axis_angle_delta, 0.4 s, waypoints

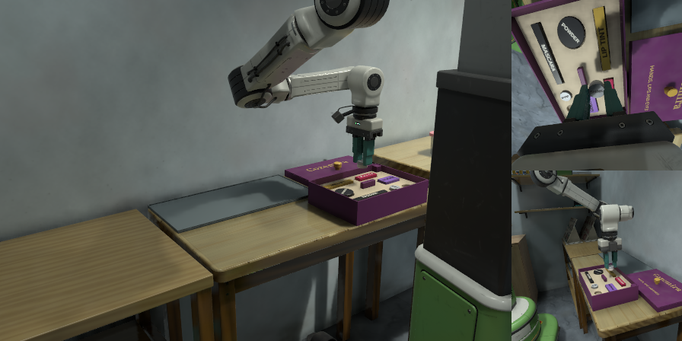R 614 -230 121, -1 0 -100, 98 21 -1, 28. Base. Camera -523 523 535, 89 -33 -31, -36 -93 -2

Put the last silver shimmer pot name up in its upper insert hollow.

position: -6.3 -9.4 -1.0; rotation: -0.92 -0.25 0.30 0.2; gripper: 2.5
base: 0.0 0.0 0.0
